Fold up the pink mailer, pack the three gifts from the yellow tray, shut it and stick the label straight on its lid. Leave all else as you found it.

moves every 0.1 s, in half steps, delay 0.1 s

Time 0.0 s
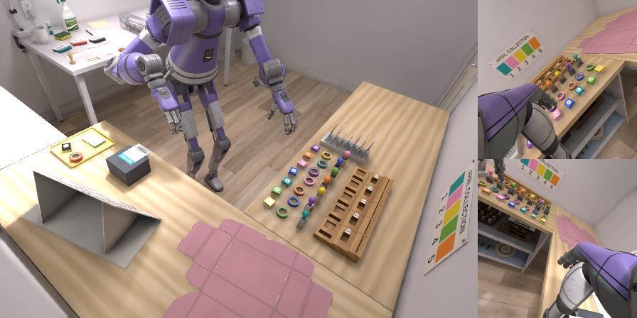C543 R447664473500600500561500421096t515488623i521606624m504606625r487607622e381647536 L556667486500600500439500579096t515512623i521394624m504394625r487393622e551654572

hold
Rt507504501i500503499m500501500
Rt537527501i501509496m500509499r500504499
Rt557557487i503525486m500522495r499513495
Rt548581466i505530479m500538483r497528485
Rt508585454i504527478m500534480r496530480
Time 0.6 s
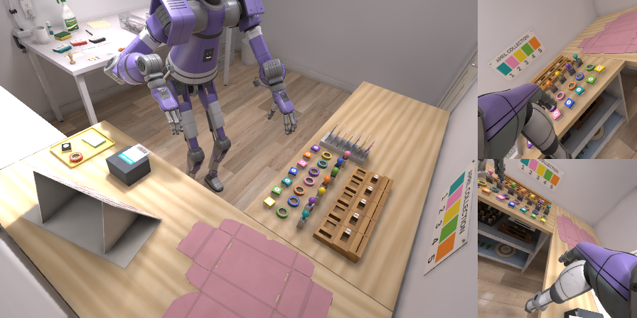C543 R447664473500600500561500421088t554514623i522616620m504618624r487612620e381647536 L556667486500600500439500579096t515512623i521394624m504394625r487393622e551654572

Rt485559465i503515485m501521484
Rt481530481i501505495m501508492r498509492
Rt489509495i501503497m500501499
Rt494498505i501494506m500476516r500488510
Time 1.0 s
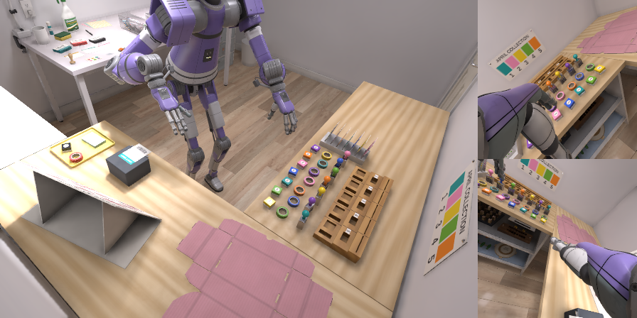C543 R447664473500600500561500421030t561601575i526639602m505652603r483643600e381647536 L556667486500600500439500579096t515512623i521394624m504394625r487393622e551654572

Rt492489513i502483514m500419518r503439521
Rt485482516i502475517m501394478r506402492
Rt478482512i502483511m501423442r506416449
Rt482490506i501489505r503461440
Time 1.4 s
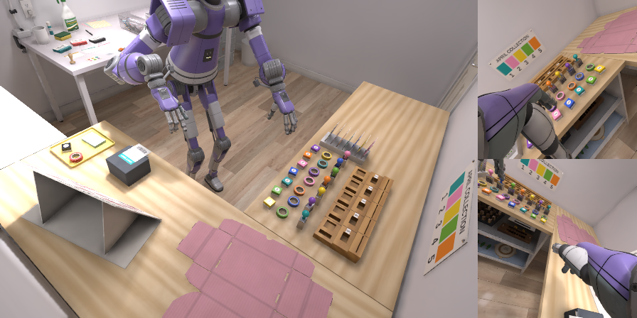C543 R447664473500600500561500421000t550591589i528623615m505568618r487577619e381647536 L556667486500600500439500579096t515512623i521394624m504394625r487393622e551654572

Rt491497499i500493503
Rt498497501m500500494
Rt500496502m500501497
Rt500497502 Lt507496501i500497499m500499500
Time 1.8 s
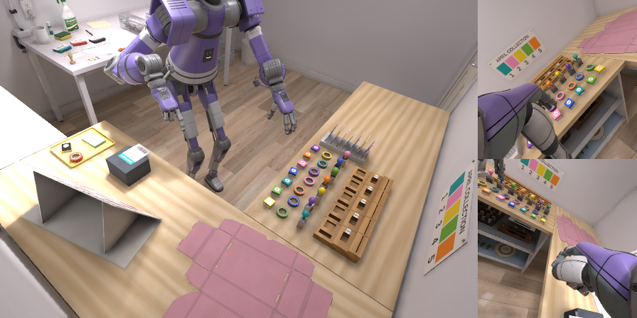C543 R447664473500600500561500421000t533581593i529610621m505540565r490538559e381647536 L556667486500600500439500579096t515512623i521394624m504394625r487393622e551654572

Rt500498500 Lt537473501i501491496m500491499r500496499
Lt557443487i503475486m500478495r498487495
Lt548419466i505470479m500462483r496472485
Lt508415454i504473478m500466480r496470480
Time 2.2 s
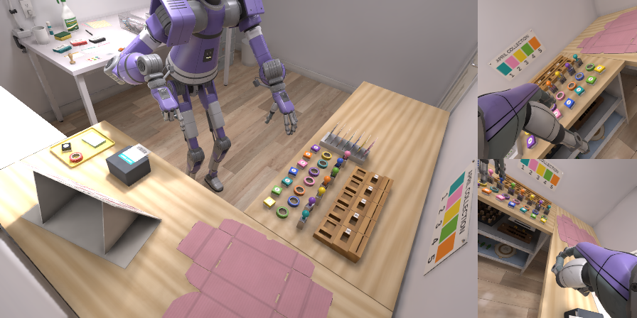C543 R447664473500600500561500421000t533578594i529610621m505541564r490538559e381647536 L556667486500600500439500579088t554486623i522384620m504383624r487388620e551654572

Lt485441465i503485485m501479484
Lt481470481i501495495r499491492
Lt489491495i501497497m500500499
Lt494502506i501506506m500530519r500512510
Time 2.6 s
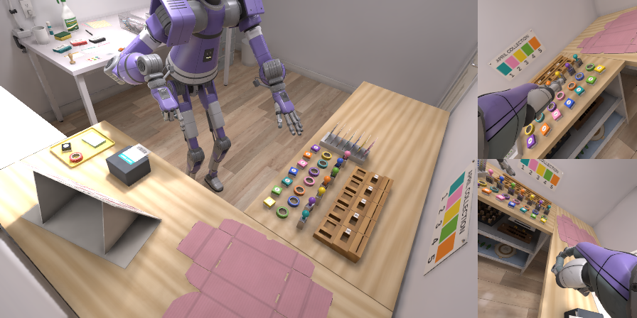C543 R447664473500600500561500421000t533578594i529610621m505541564r490538559e381647536 L556667486500600500439500579030t561399575i526361602m505348603r483357600e551654572

Lt492511514i502518514m500585515r503557522
Lt485518516i502525517m501604473r506597495
Lt478518511i502515510m501572444r506586452
Lt482512505i501511505m501525453r503543440
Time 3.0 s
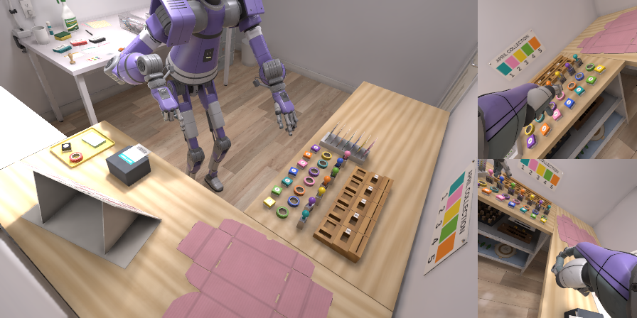C543 R447664473500600500561500421000t533578594i529610621m505541564r490538559e381647536 L556667486500600500439500579000t550409589i528377615m505436616r487420620e551654572

Lt490505502i500508503
Lt498503501m500500493
Lm500499494r500499496
R514500494500496500500 L510498513t500502500m500499496e517496514
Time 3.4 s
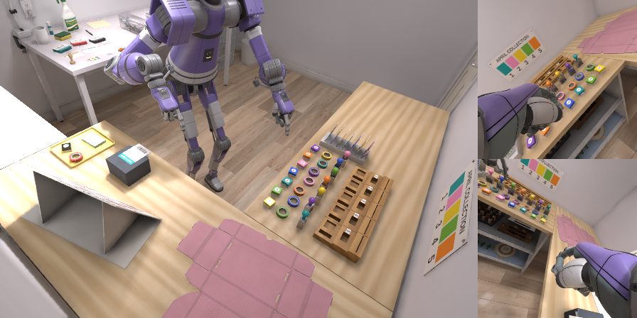C543 R447664473500600500561500421000t533578594i529610621m505541564r490538559e381647536 L556667486500600500439500579000t533420594i529390621m506460567r490463560e551654572

R534498485500490500500 L523496534e539492535
R562496485499486499500 L538494553499500499500e543498553
R586496491499486499500 L549494570
R588496498499488499500 L547492570
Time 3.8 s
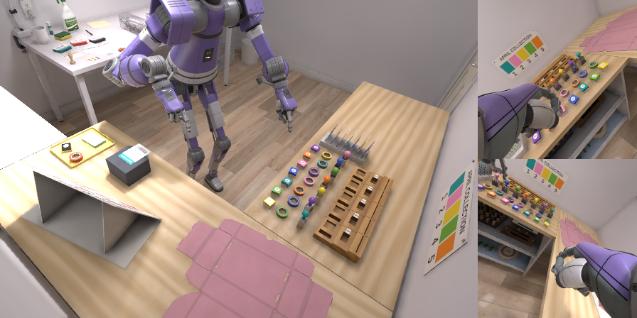C543 R455664471500600500566500425000t533578594i529610621m505541564r490538559e383646528 L561666493501600499439501579000t533422594i529390621m506460564r490462558e558653579

R574494501499490499500 L536492554
R562496504500492497500 L531496543500498500500
R557498505501494499500 L529496539
R558498509500492500500 L528496540
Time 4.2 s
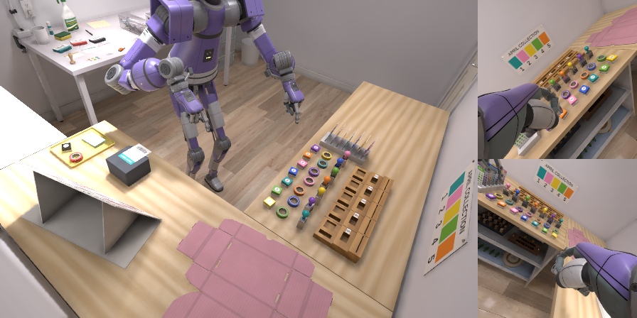C543 R473663471501600499572499431000t533578594i529610621m505541564r490538559e393647511 L570665507501600498438502579000t533422594i529390621m506460564r490462558e563654593

R558496517499492499500 L528494540
R556498523500492497500 L528496540500500500500
R556498526500492497500 L528496540
R554496527499494499500 L528496540
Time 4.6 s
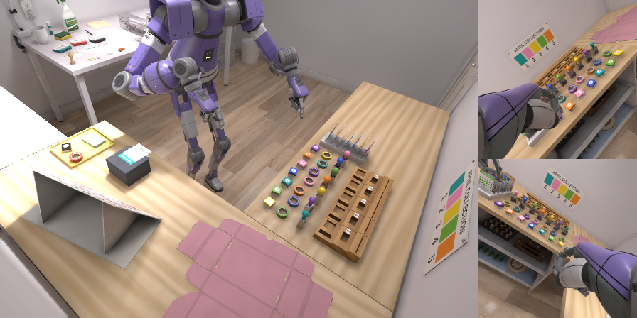C543 R484663474501600499576499435000t533578594i529610621m505541564r490538559e400649506 L575664514501600498438502579000t533422594i529390621m506460564r490462558e566653600

R551496530499494499500 L528494540499500499500
R549498530501492499500 L528494540
R547498532501492499500 L528496540
R557496544500490500500 L535494550e514480558
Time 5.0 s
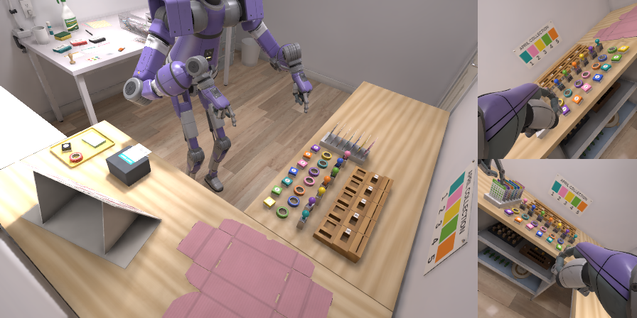C543 R496662481502600499579498439000t533578594i529610621m505541564r490538559e411653503 L581663523502600498438503579000t533422594i529390621m506460564r490462558e568651610

R569496558499488499500 L548492568500498500500e514472578
R571496568499486499500 L555492578
R565494571499486499500 L555492581499500499500
R572494561499486499500 L554490577499500499500
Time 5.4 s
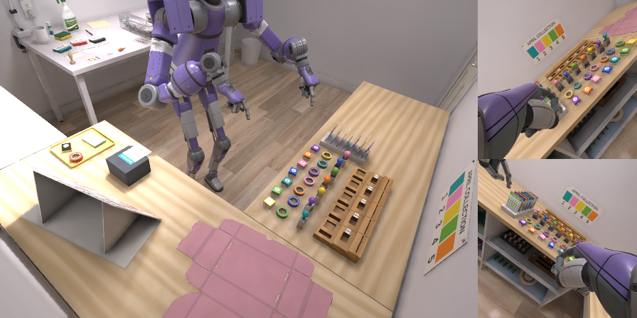C543 R510661493502600499584497446000t533578594i529610621m505541564r490538559e427657502 L591661537502600497437503578000t533422594i529390621m506460564r490462558e570646626

R586496546501484499500 L549490570
R594496538501484499500 L539494557
R597494535499486499500 L529496542499498499500
R588494532499486499500 L517498525
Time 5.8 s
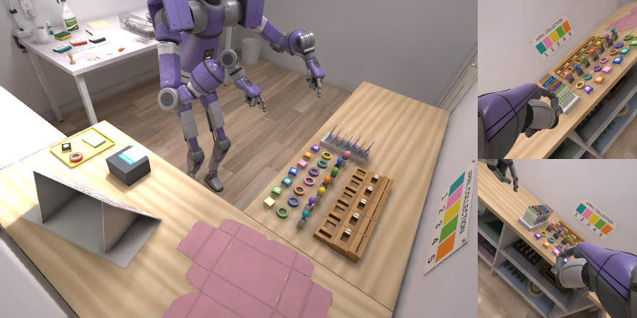C543 R530660505503600499590497457000t533578594i529610621m505541564r490538559e451658504 L602659554502600496437504578000t533422594i529390621m506460564r490462558e568639643

R583496530500484497500e565478496
R565498521500486497500e541468478
R551498513500486497500e526466470
R530498507500490497500e514476477
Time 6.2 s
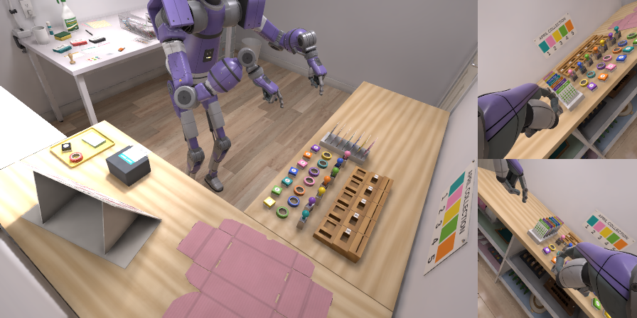C543 R547659511504600498594496467000t533578594i529610621m505541564r490538559e462652500 L604659556503600496437505577000t533422594i529390621m506460564r490462558e567638644

R510500501501496499500
hold
hold
hold
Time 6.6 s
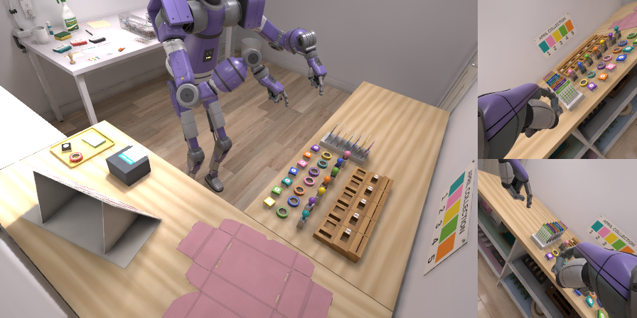C543 R550659511505600499595495471000t533578594i529610621m505541564r490538559e463651499 L604659556503600496437505577000t533422594i529390621m506460564r490462558e567638644

B501500498
B505502492
B510504484
B514505475
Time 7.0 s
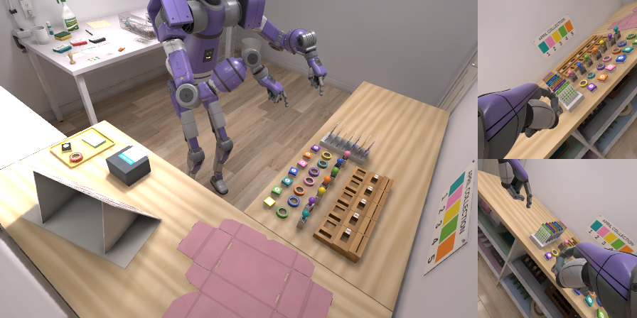C543 R549659509505600498595495469000t533578594i529610621m505541564r490538559e462651498 L604659553503600496438505578000t533422594i529390621m506460564r490462558e570638641

B519507467
B524508460
B528509453
B531510447
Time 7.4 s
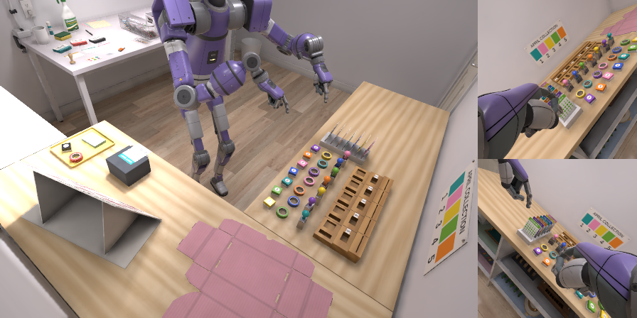C543 R549659498505600498592495461000t533578594i529610621m505541564r490538559e461651495 L607659537503600495445505584000t533422594i529390621m506460564r490462558e580638628

B535512442
B538513436
B541513430
B544513425
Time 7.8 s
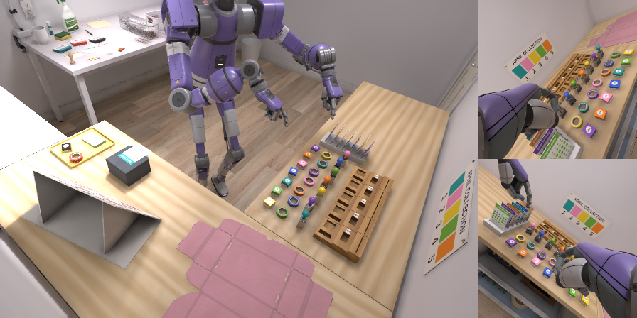C543 R545659476505600497583495445000t533578594i529610621m505541564r490538559e457651489 L609659504502600495461505592000t533422594i529390621m506460564r490462558e598638599

B545514424
B547514421
B548514420
B548515419
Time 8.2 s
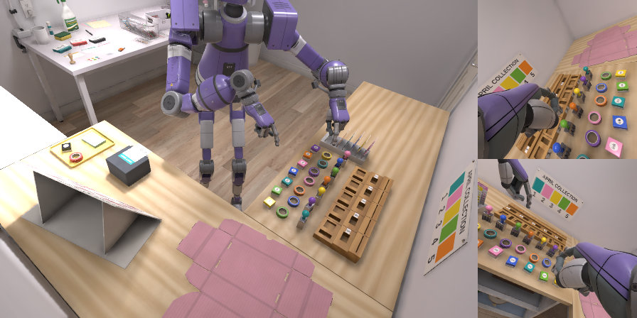C543 R531659445504600496566495425000t533578594i529610621m505541564r490538559e449651479 L600659454500600495487505599000t533422594i529390621m506460564r490462558e616638542

B548515418
B549515418
B548514421
B546514423
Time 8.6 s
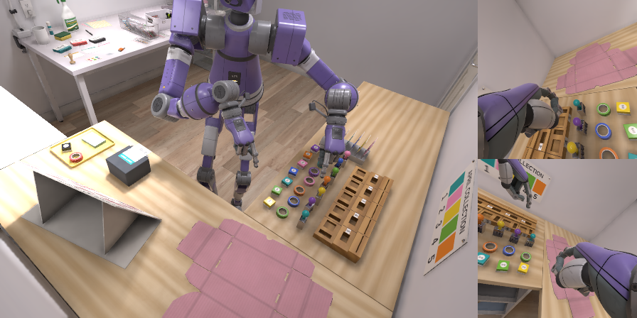C543 R511659420503600495545495411000t533578594i529610621m505541564r490538559e440651473 L581659412499600495512505599000t533422594i529390621m506460564r490462558e618638493

B543513427
B541513430
B538512435
B535511440
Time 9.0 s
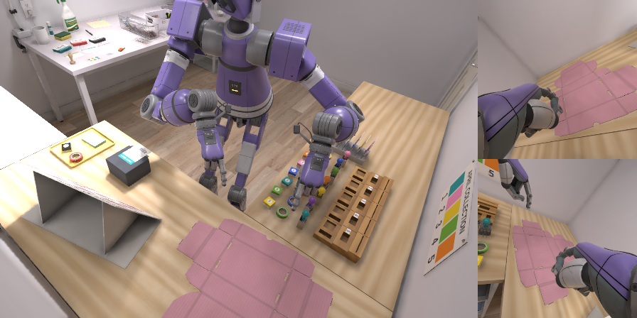C543 R491659404502600495527495404000t533578594i529610621m505541564r490538559e433651471 L558659383498600495531505595000t533422594i529390621m506460564r490462558e612638461

B532510446
B528509454
B523508461
B519507467
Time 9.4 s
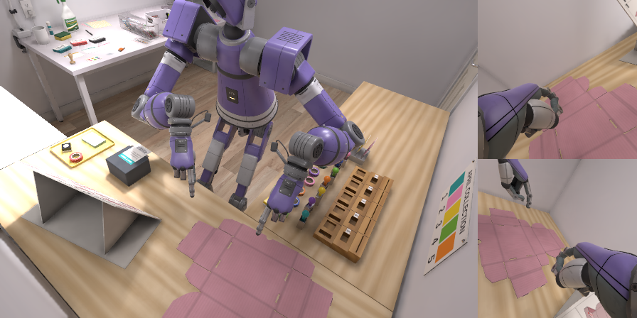C543 R471659394501600495510495401000t533578594i529610621m505541564r490538559e426651469 L534659361498600496546505588000t533422594i529390621m506460564r490462558e601638430

B514506475
B510504482
B505502490
hold
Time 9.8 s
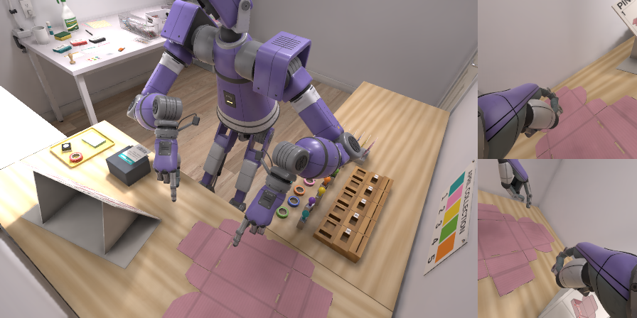C543 R462659390500600495502495400000t533578594i529610621m505541564r490538559e423651469 L521659353497600496553505584000t533422594i529390621m506460564r490462558e594638416

hold
hold
hold
hold
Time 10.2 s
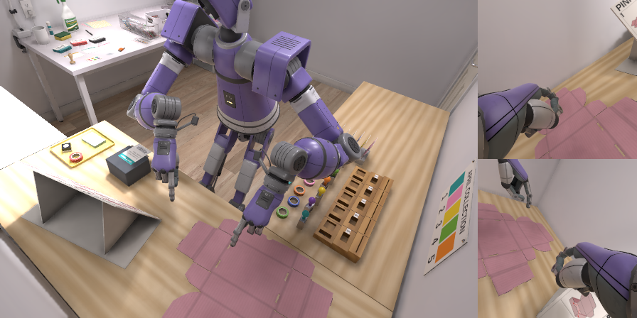C543 R461659391500600495502495400000t533578594i529610621m505541564r490538559e423651469 L521659353497600496554505584000t533422594i529390621m506460564r490462558e593638415

R500508500e506512500 L500508500
R501526501501500499500e517538500 L501526501501500499500e506510497
R501542501e524562498 L501542501e510522496
R500546500e524568495 L500546500e510530496
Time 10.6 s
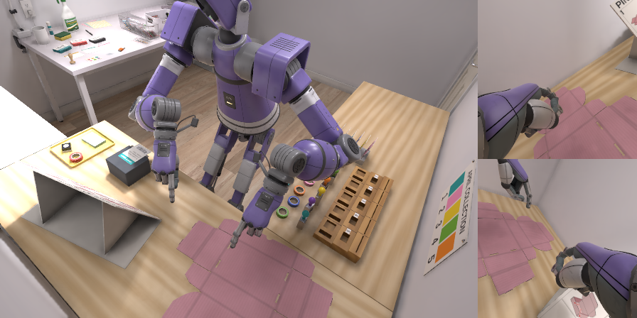C543 R461662390501600496502496400000t533578594i529610621m505541564r490538559e424654470 L521662353497600496554504584000t533422594i529390621m506460564r490462558e594640415

R500540500e524566492 L500540500e507532496
R500528500e521556487 L499526499e507528493
R499512499499500501500e520538488 L499512499499500501500e506516494
Re515516493 L499500499e503502497
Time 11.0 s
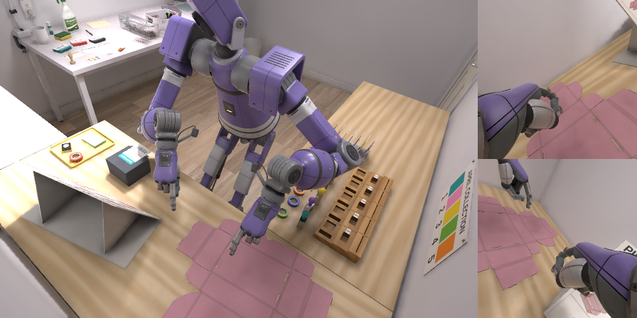C543 R462671391501600496502496400000t533578594i529610621m505541564r490538559e430669468 L521671353498600497554504584000t533422594i529390621m506460564r490462558e595646414

hold
R500502500
hold
hold
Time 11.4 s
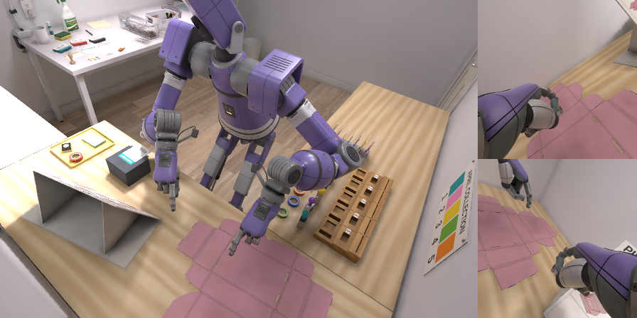C543 R461671390501600495502495400000t533578594i529610621m505541564r490538559e431671468 L520671353497600496554505584000t533422594i529390621m506460564r490462558e596646413

Re482492499
R500500500e449472495
Re429456493 L500500500
Re426446493
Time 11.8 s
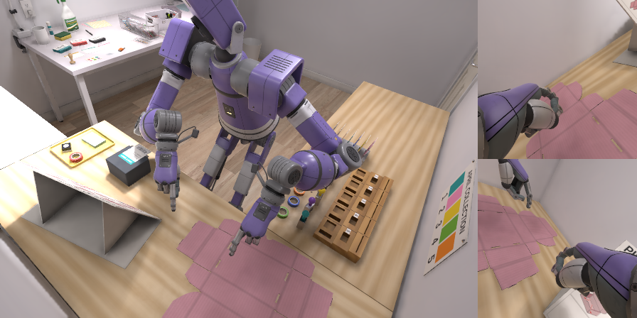C543 R461671390500600495502495400000t533578594i529610621m505541564r490538559e426668467 L521671353497600496554505584000t533422594i529390621m506460564r490462558e596647413

Re432440493
Re439436491
R500500500e443432490
Re453438491
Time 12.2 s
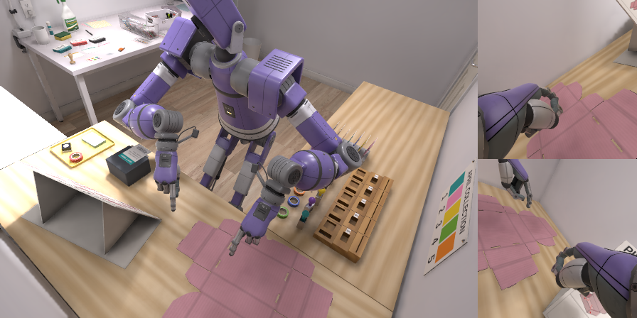C543 R461671390500600495502495400000t533578594i529610621m505541564r490538559e411655465 L521671353497600496554505584000t533422594i529390621m506460564r490462558e596646413

hold
hold
hold
hold
R511508480500502500500 L518506481
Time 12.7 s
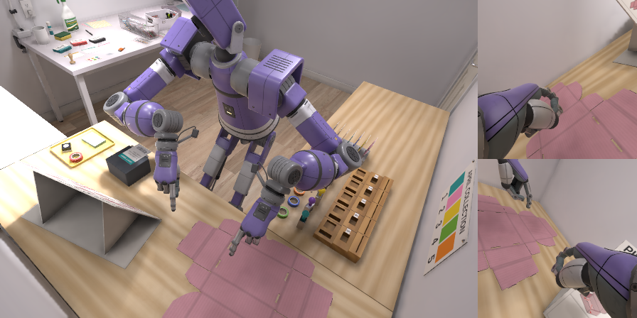C543 R461671390501600495502495400000t533578594i529610621m505541564r490538559e406647464 L521671353497600496554505584000t533422594i529390621m506460564r490462558e596647413

R525516457500504500500 L539514460500498500500
R536520437500504500500e543500453 L555520442
R541524423499504501500e551496447 L567524431
R542526421499504501500e557498447 L569526428
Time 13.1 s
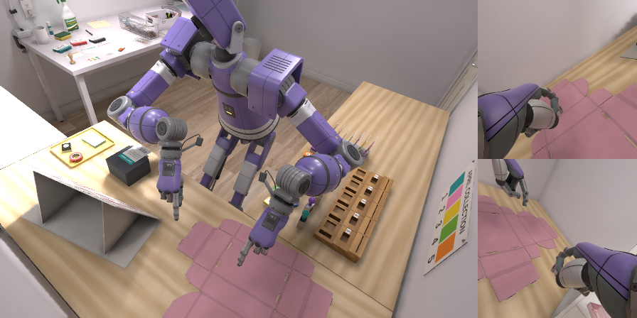C543 R466674382501600495499495400000t533578594i529610621m505541564r490538559e412648457 L528674345497600496553505584000t533422594i529390621m506460564r490462558e597646415

R544530420e563498449 L571528424499498499500
R542534419497504500500e567496453 L568530424
R538538420497504500500e560484455 L565534427499498501500
R527552429499504499500e547470457 L557548430499498501500
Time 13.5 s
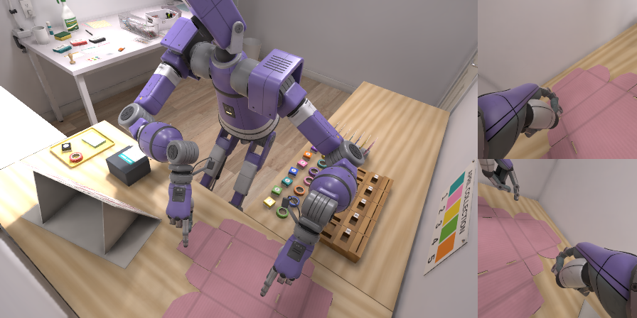C543 R476682362500600495496495400000t533578594i529610621m505541564r490538559e428645444 L545681327497600496553505585000t533422594i529390621m506460564r490462558e596644411

R516562440499504499500e538466464 L544560434499498499500
R502568455497504500500e534480477 L520570447499498499500
R492568468497504500500e531502488 L502574463499498499500
R491556480497504500500 L492562476499498499500
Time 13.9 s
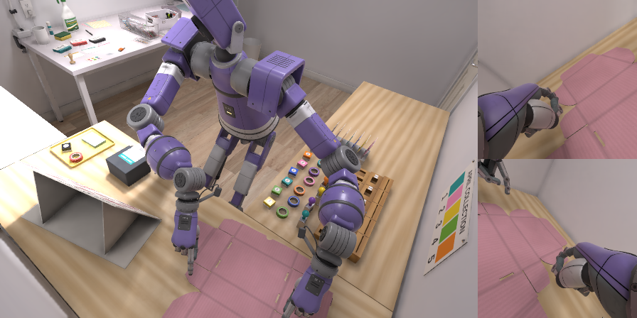C543 R479693351500600495494495400000t533578594i529610621m505541564r490538559e435641438 L553692315497600496552505585000t533422594i529390621m506460564r490462558e591646407

R494540489500504500500 L493546485
R497520494 L496524493
hold
hold
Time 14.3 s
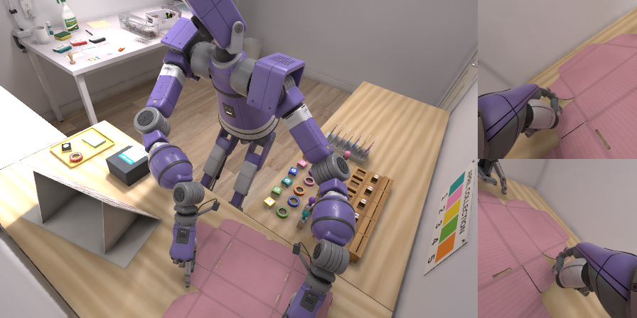C543 R478702348499600495491495400000t533578594i529610621m505541564r490538559e439643438 L552702311497600496551505586000t533422594i529390621m506460564r490462558e585650404

L499500501500498500500
R500502500
L500500500
R500502500 L500502500
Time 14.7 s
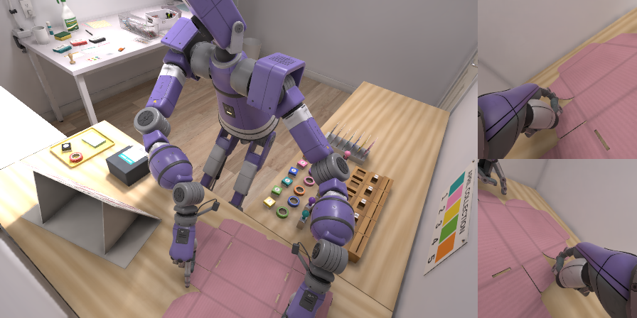C543 R478702348499600495491495400000t533578594i529610621m505541564r490538559e440643438 L551702311498600496550505586000t533422594i529390621m506460564r490462558e585650404

R503516500 L499516501
R507528501 L497528506
R514522500 L493522510
R518506498 L490508516
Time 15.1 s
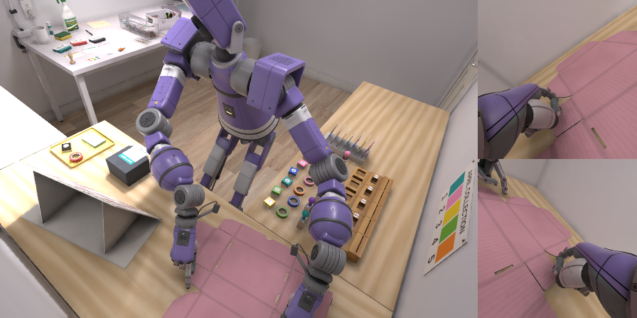C543 R478706348500600495491495400000t533578594i529610621m505541564r490538559e441644438 L551706312498600496550505586000t533422594i529390621m506460564r490462558e585652405

R520502500 L489500517
R517500503 L489498517
R504500513 L486500520
R491500524 L483500523
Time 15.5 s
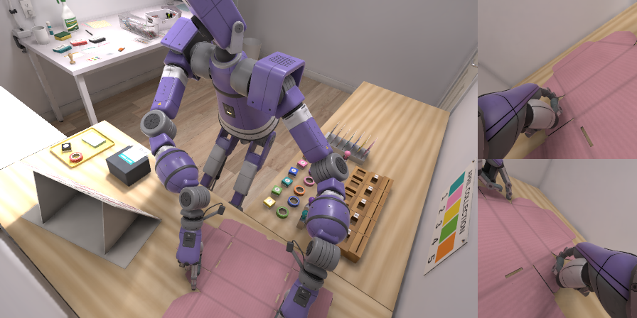C543 R482707348499600495491495400000t533578594i529610621m505541564r490538559e444645438 L549706315498600495550505586000t533422594i529390621m506460564r490462558e586652407

R484500534 L479500530
R481500540 L478500534i500501501
R478500546e448510525 L475502540
R478502549500502500500e450508526 L474502542i500500501
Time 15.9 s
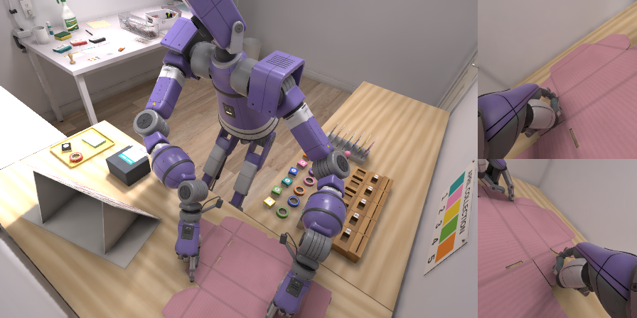C543 R480707355499600495491495401000t533578594i529611621m505541564r490538559e436648442 L545706321498600495550505586000t533422594i529390621m506460564r490462558e589653411

R476502551i500499500 L473500546
R476502554 L471500547i501500500
R474502556i500499500 L470502549i501499499
R474500556 L470502549
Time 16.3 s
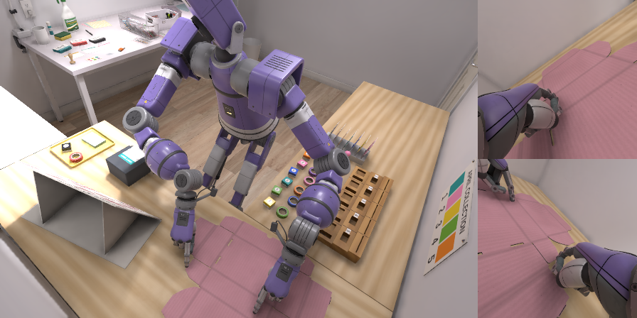C543 R474707368499600494490494401000t533578594i529610621m505541564r490538559e423651451 L538706332498600495550506586000t533422594i529389621m506460564r490462558e592656419

R474500556 L470500549i500501500
R476500554e457500536 L470500549i500503501
R477502553e461498535 L471500544
R478500549e465500536 L473500543i500502501
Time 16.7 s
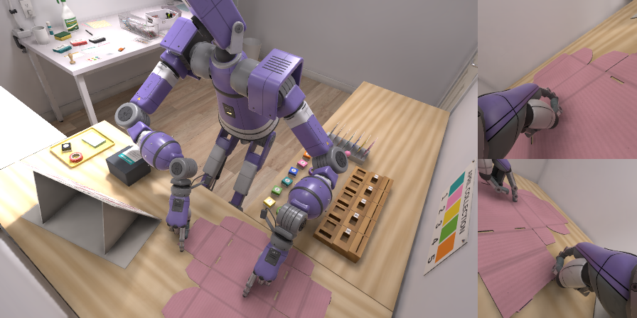C543 R468707380499600494490494401000t533578594i529610621m505541564r490538559e413652459 L531706343497600495550505586000t533422594i529389621m506460564r490462558e592659425

R478502546e470502535 L475502540i500502500
R480502541e472500532 L478502537
R485502536 L481500531
R488500530 L482502527i500502501
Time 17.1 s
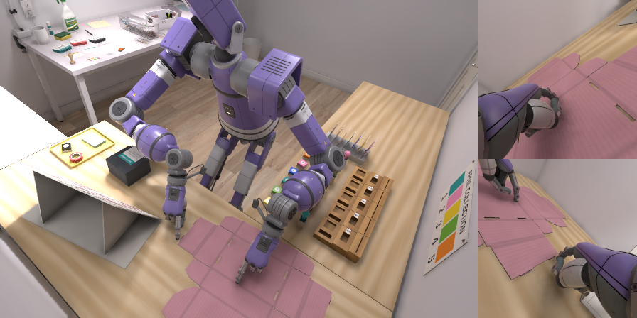C543 R464707390499600494490494401000t533578594i529610621m505541564r490538559e407652466 L526706351497600495550505586000t533422594i529391621m506460564r490462558e591662429

R492500517 L489502514i500500501
hold
hold
hold
